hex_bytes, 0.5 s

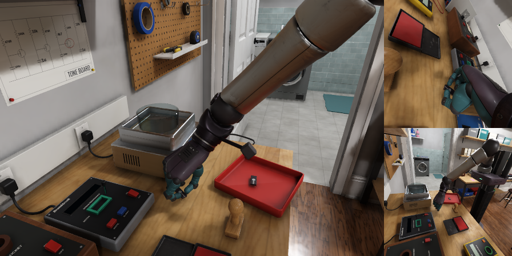R -34 415 458, -14 98 13, -78 -3 -62, 4, tips 18 33 107, 18 59 108, 7 44 64, -10 41 58, -22 41 52. Camera 438, -1 45 89, 100 2 0

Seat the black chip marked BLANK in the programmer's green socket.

6D79F26336C66FEBC2FEF800800800800800800800800800800800800800800800
